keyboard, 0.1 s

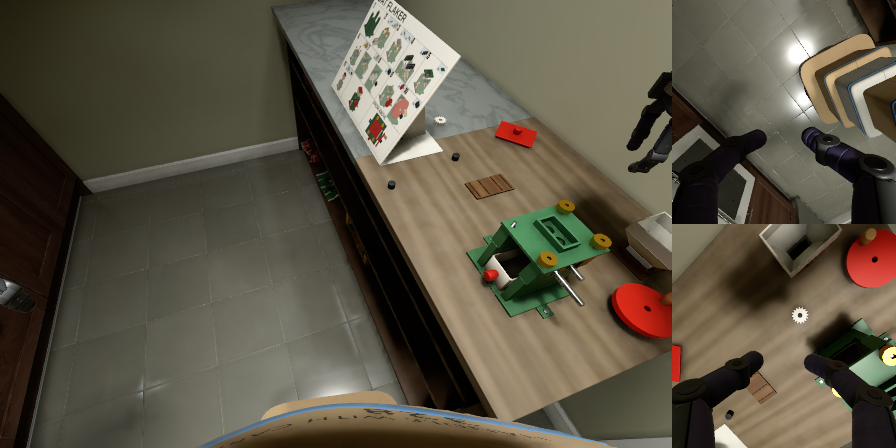R 494 338 394, 16 99 4, -39 10 -91, 35, tips 0 -26 146, 0 25 146. L -363 316 137, 0 100 0, 95 0 -30, 30, tips 0 24 146, 0 -23 146. Base. Camera 571, 0 80 60, 100 0 0

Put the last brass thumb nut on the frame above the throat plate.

R> d22 f8 w5 k1 q4 l1 L> x1
